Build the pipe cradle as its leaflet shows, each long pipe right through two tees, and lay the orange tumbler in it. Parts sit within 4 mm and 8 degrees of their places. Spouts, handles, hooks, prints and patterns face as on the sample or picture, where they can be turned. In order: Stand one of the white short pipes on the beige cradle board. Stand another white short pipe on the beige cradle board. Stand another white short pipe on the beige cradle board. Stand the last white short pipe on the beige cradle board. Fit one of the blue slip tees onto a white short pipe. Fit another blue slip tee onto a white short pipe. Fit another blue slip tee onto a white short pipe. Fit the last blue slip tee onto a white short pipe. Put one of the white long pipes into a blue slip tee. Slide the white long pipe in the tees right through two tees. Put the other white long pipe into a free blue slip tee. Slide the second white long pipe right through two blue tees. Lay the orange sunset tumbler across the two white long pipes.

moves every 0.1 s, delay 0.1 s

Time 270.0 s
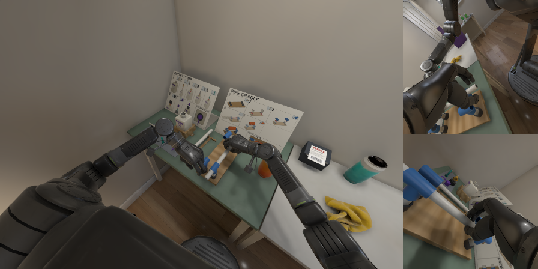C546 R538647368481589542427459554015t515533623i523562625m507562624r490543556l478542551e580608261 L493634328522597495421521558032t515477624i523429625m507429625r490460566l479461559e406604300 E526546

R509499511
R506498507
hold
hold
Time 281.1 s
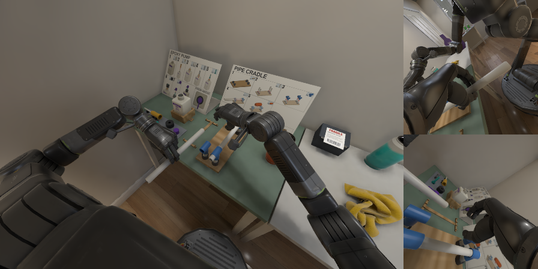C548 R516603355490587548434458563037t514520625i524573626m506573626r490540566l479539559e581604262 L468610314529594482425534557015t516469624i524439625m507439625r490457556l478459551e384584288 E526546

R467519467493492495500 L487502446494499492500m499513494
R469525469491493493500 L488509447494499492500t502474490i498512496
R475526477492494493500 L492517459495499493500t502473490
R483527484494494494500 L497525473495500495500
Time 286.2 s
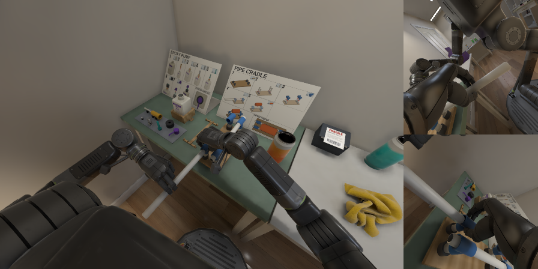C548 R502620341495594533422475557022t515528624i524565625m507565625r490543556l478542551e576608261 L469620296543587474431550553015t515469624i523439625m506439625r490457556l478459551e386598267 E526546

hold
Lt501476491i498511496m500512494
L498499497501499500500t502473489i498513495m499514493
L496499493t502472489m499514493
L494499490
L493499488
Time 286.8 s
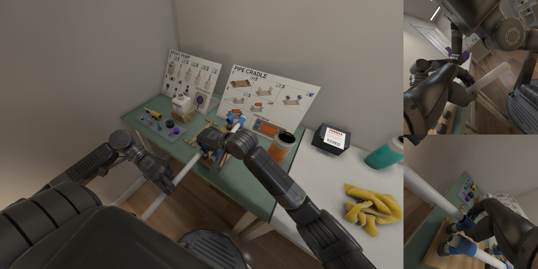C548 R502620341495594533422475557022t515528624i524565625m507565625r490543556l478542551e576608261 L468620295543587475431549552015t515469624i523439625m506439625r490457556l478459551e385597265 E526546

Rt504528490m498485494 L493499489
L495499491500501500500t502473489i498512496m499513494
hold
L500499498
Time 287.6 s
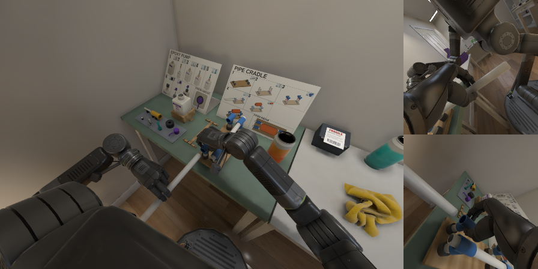C548 R502620341495594533422475557022t515528624i524565625m505565625r490543556l478542551e576608261 L465620291543587475431550553015t515469624i523439625m505439625r490457556l478459551e384597259 E526546

L503498499t501475491
L505498502
L506499505
L506499507
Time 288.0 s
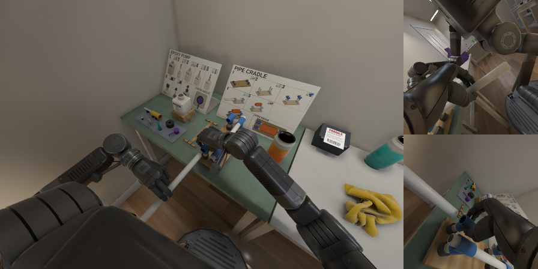C548 R502620341495594533422475557022t515528624i524565625m505565625r490543556l478542551e576608261 L467620291543587475431550552015t515469624i523439625m505439625r490457556l478459551e384597260 E526546

L505499506t501476491i499511496m500512494
hold
L502499501t501477491
Li498510497
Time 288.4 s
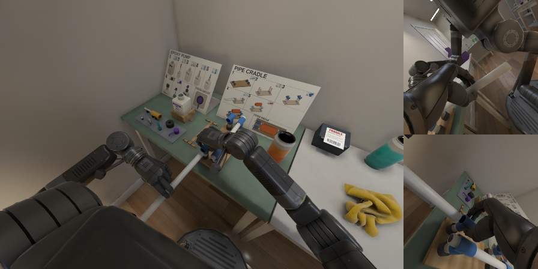C548 R502620341495594533422475557022t515528624i524565625m505565625r490543556l478542551e576608261 L468620293543587475431550552015t515469624i524439625m506439625r490457556l478459551e385597262 E526546

hold
Lt501476491
hold
hold
L500500499500498500500
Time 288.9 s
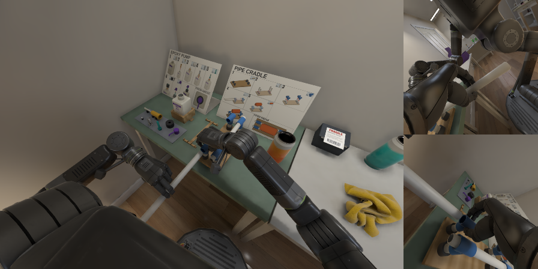C548 R502620341495594533422475557022t515528624i524565625m505565625r490543556l478542551e576608261 L468620293543587475431550552015t515469624i523439625m506439625r490457556l478459551e385597262 E526546

L499500498501497500500
L499500497
L499499496
L498499496
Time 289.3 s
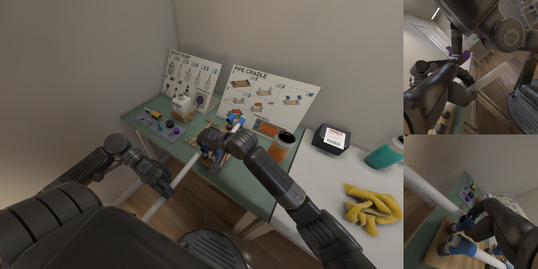C548 R502620341495594533422475557022t515528624i524565625m505565625r490543556l478542551e576608261 L467620292544587477429549551015t515469624i523439625m506439625r490457556l478459551e385597259 E526546

L499499497
L501499500
L503499503
L504499505
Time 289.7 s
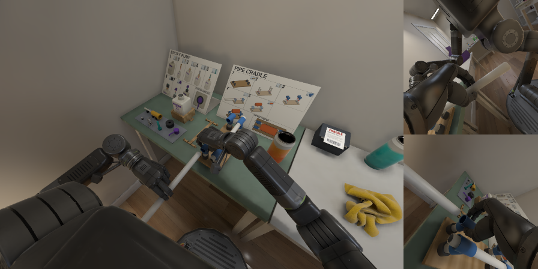C548 R502620341495594533422475557022t515528624i524565625m505565625r490543556l478542551e576608261 L467620292544587477429549551015t515469624i523439625m506439625r490457556l478459551e384597259 E526546

L505499505
hold
hold
hold
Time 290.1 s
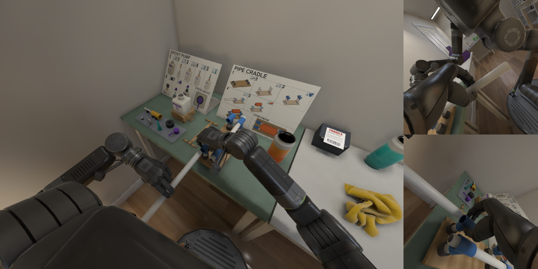C548 R502620341495594533422475557022t515528624i524565625m505565625r490543556l478542551e576608261 L468620293544587477429549551015t515469624i523439625m506439625r490457556l478459551e385598261 E526546

L501499500
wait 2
L500500500499501500500
L499500499499502500500
L499499497499502501500
L499499496
L498499496
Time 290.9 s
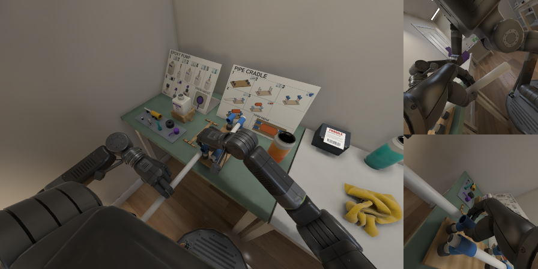C548 R502620341495594533422475557022t515528624i524565625m505565625r490543556l478542551e576608261 L467620292543587475430549552015t515469624i523439625m506439625r490457556l478459551e384597261 E526546

L498499497
L501499499
L503499502
L505499505
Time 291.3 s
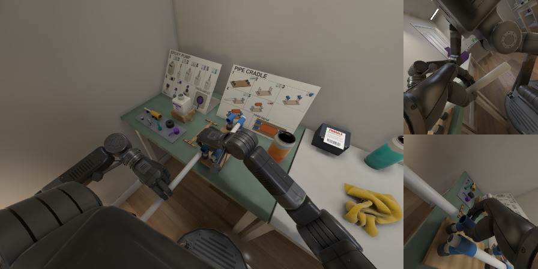C548 R502620341495594533422475557022t515528624i524565625m505565625r490543556l478542551e576608261 L467620292543587475430549552015t515469624i523439625m506439625r490457556l478459551e384597261 E526546

L505499505
hold
L502499501
hold
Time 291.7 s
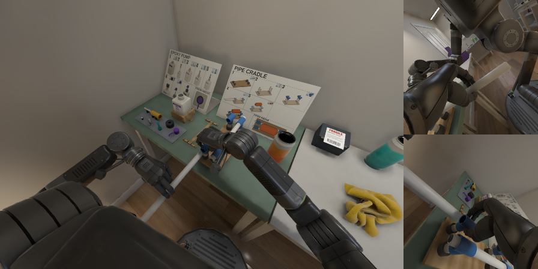C548 R502620341495594533422475557022t515528624i524565625m505565625r490543556l478542551e576608261 L468620293543587475430549552015t515469624i523439625m506439625r490457556l478459551e385597262 E526546

Rt504528489i497484495
hold
hold
L501498501
L502498503
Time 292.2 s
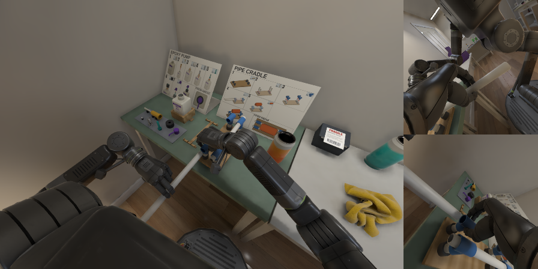C548 R502620341495594533422475557022t515528624i523565626m505565625r490543556l478542551e576608261 L468620293543587475430549552015t515469624i523439625m506439625r490457556l478459551e385597263 E526546

L503498505
L504499505
L505499505
L505499504
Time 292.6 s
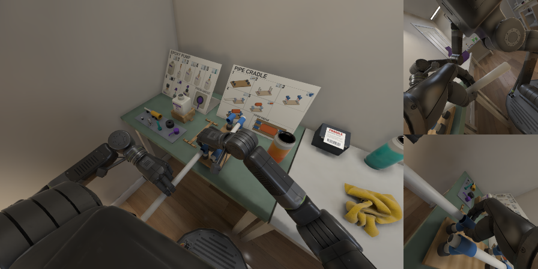C548 R502620341495594533422475557022t515528624i523565626m505565625r490543556l478542551e576608261 L469620295543587475430549552015t515469624i523439625m506439625r490457556l478459551e385598265 E526546

L504499504
L504499504
L504499505
L505499505
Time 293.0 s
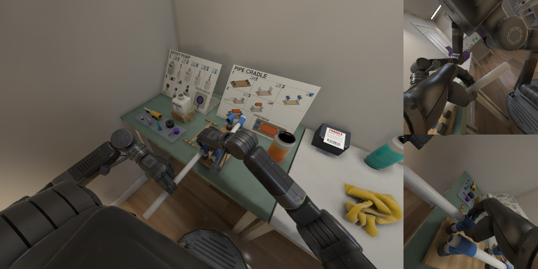C548 R502620341495594533422475557022t515528624i523565626m505565625r490543556l478542551e576608261 L470620297543587475430549552015t515469624i523439625m506439625r490457556l478459551e386598267 E526546

L504499504
L504499504
L503499503
L502499502
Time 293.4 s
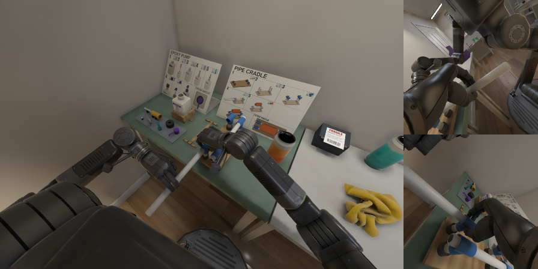C548 R502620341495594533422475557022t515528624i523565626m505565625r490543556l478542551e576608261 L471620298543587475430549552015t515469624i523439625m506439625r490457556l478459551e387598269 E526546

hold
hold
hold
Lt500477491
hold
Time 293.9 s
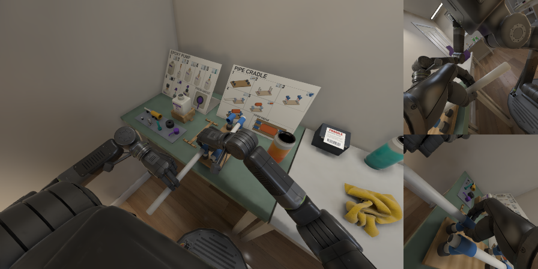C548 R502620341495594533422475557022t515528624i523565626m505565625r490543556l478542551e576608261 L471620299543587475430549552015t515469624i523439625m506439625r490457556l478459551e387599270 E526546

L501499499
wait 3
Rt501515496i499492498m500493498 L502500500
Rt500501500i500499500m500499500 L503500501501500499500
Rt500499500i500501500m500501500 L504500503
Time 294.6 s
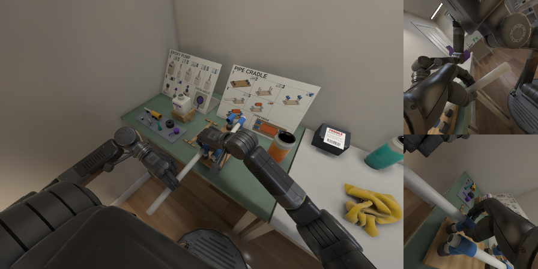C548 R502620341495594533422475557024t515527624i523566626m505566626r490543556l478542551e576608261 L472620299543587475430550552015t514469624i523439625m506439625r490457556l478459551e387599269 E526546

R502500500t500499500i500501500m500501500 L506500507
R503500503t500499500i500502500m500502500 L510499513e504500516
R505500506t500498500i500502500m500502500 L514499519
R508500510t500494500i500507499m500507499r500498504l500498502 L518499524
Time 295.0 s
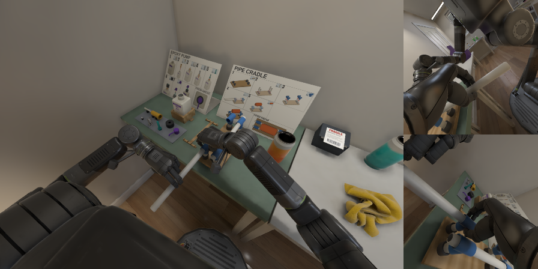C548 R503620342495594533422476557029t515525624i523568626m505569626r490543556l478542551e576607261 L475621304543587475431550552015t515469624i523439625m506439625r490457556l478459551e389599275 E526546

R510500512t500495500i500505499m500505499r500499503l500499503 L520499526
R512501514i500503500m501503500r500498507l501498506 L521499527
R514501515500499500500t500496500m501500500 L521499527
R514501514t500495500r500500504l500500503 L521499527
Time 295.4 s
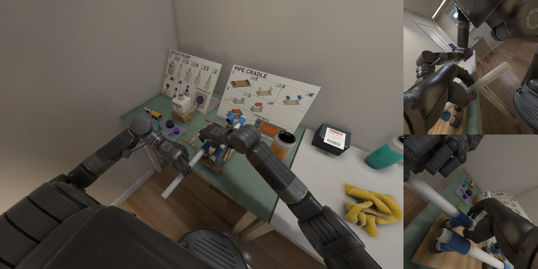C548 R507620347495594533421476557035t515523624i523573626m506573626r490540563l479539557e577605263 L483621314543587475431550552015t515469624i523439625m506439625r490457556l478459551e397603286 E526546

R513500513r500500502l500500502 L520499527
R509499510t500498500r500500502 L520499527
R506500507 L520498526
R503500503l501500501 L518498523
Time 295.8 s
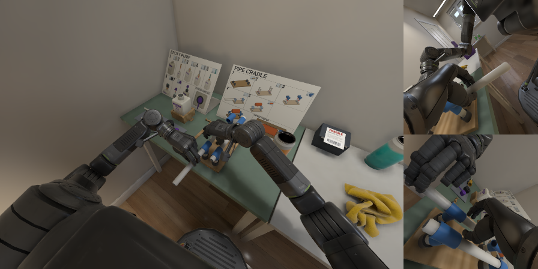C548 R510621352495594533421476557037t516521624i523573626m506573625r490541565l478539559e578603264 L490621325543587475431550552015t515469624i523439625m506439625r490457556l478459551e407606296 E526546

L515499519
Rt499497501 L511499513
L506499507
L503499503
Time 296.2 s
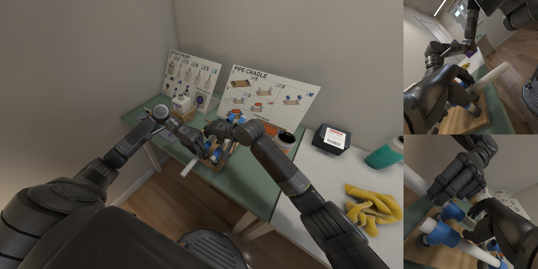C548 R510621352495594533421476557038t515520625i523573626m506573625r490541566l479539560e578603264 L495621331543587475431550552015t515469624i523439625m506439625r490457556l478459551e413606301 E526546

Rt499498500
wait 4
Rt499499500 L500499498
hold
hold
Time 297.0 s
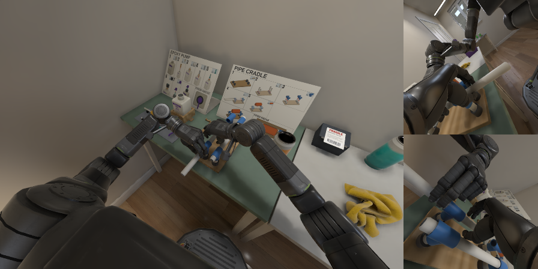C548 R510621352495594533421476557038t515520625i523573626m506573625r490541566l479539560e578603264 L495621332543587475431550552015t514469624i523439625m506439625r490457556l478459551e413606301 E526546

hold
Rt500506500i500494500m500494500 Lt500488496i500506498m500506497
Rt500512500i500488500m500489500 Lt500499500i500501500m500501500
R500498499t501512500i500488500m500488500 L501498499t500501500i500499500m500499500
Rt501510497i500495498m500495498l500500499 Lt500501500i500498500m500498500
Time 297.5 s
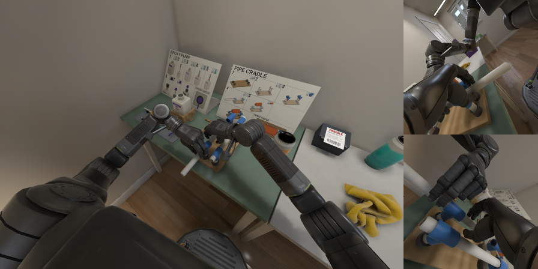C548 R510621352495594533421476557027t515526625i523567626m506567626r490541566l479539560e578603264 L495621332543587475431550552017t515470624i523439625m506439625r490457556l478459551e413606301 E526546

Rt502520492i499491496m499491495r500500497l500500498 Lt500501500i500497500m500498500
Rt503524490i498490495m499490494l501500497 Lt500502500i500497500m500497500
Rt504531486i498485494m499485493r500500497 Lt500506500i500494500m500493500r500502504l500500502
Rt504532485i498484494m499484493r500500497l501501497 Li500494500r500501503l500501503
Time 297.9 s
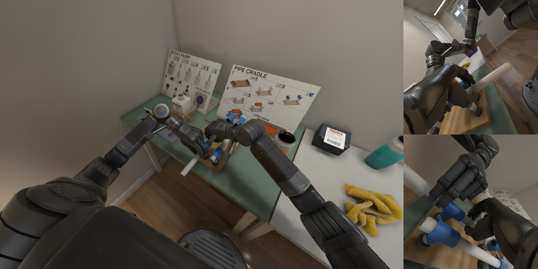C548 R510621352495594533421476557015t515533623i523562624m506563624r490541563l479539558e578603264 L495621332543587475431550552022t515473624i523436625m506436626r490457556l478459551e413606301 E526546

Rt504533484i498483494m499483492 Lt500503500r500502507l501502506
Rr500500497l500500498 Li501498500r500501505l500501503
Rr500501497l500500498 Lt500499500m500499500r500500504
R501498499 Lr500500502l500500502
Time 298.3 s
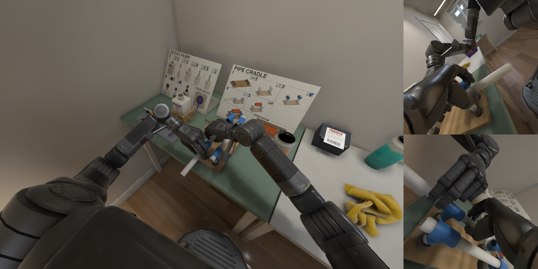C548 R510621352495594533421476556014t515533623i524562625m505563624r490541560l479540554e578603264 L495621332543587475431550552033t515478624i524430625m506430625r490459563l478460556e413606301 E526546

R501498499499500501500t504532485i497484494m500484493r500501497l500501498 L500498498r500500502
R502499500496500502500
R503499502495501503500t504530486i497485494m500485493r500501498 L500495499r500501501l500500502
R504499504t504529487m500485494l500501499 L500492499
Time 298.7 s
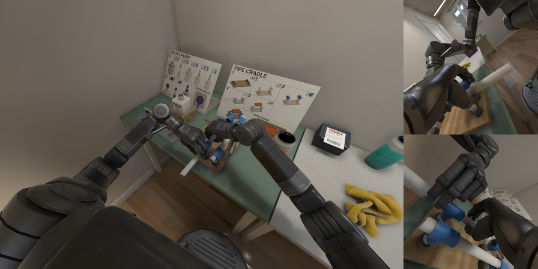C548 R510621352493595530422476557014t515533623i523562625m505563624r490542557l478541552e577602265 L495620331543587475431550552032t515477624i524429625m506429626r490459565l478460558e413606301 E526546

R506499506 L498487499l501500501
R508499510 L493484499
R508498510 L485485500
R506499507 L476488501l500501500
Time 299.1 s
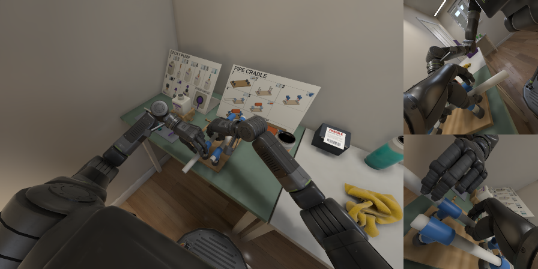C548 R513621356492595529422476558014t514533623i522562625m505563625r490542556l478542551e577600267 L493615332543587476431550552032t515477624i524429625m506429626r490460566l479460559e410604301 E526546

R504499504 L470491501
Rt504528488i499486495m500486494r500501500 L468493501
R501498499 L474494500
L482494500
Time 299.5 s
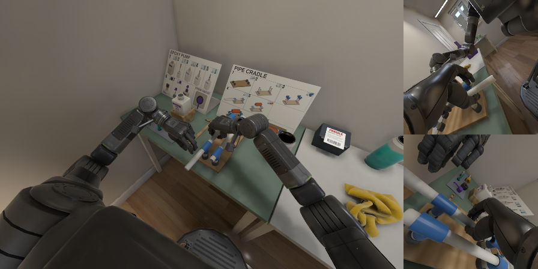C548 R514621357492595529422476558014t514533623i523562625m506563625r490543556l478542551e577600267 L483613332544587476431550552032t515477624i524429625m506429626r490460566l479461559e405601299 E526546

L490495500
hold
Rt503527488
hold
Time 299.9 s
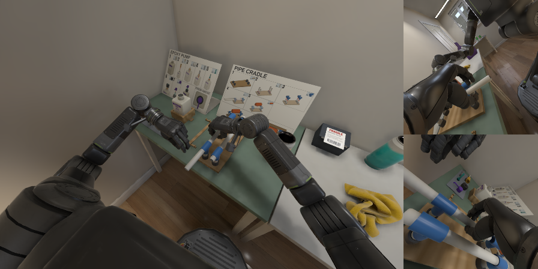C548 R514621357492595529422476558014t515533623i523562625m506563625r490543556l478542551e577600267 L477611333544587475431550552032t515477624i524429625m506429626r490460566l479461559e402599298 E526546

hold
R501499500499499501500
R501499501499498501500
R503499503
R503499504
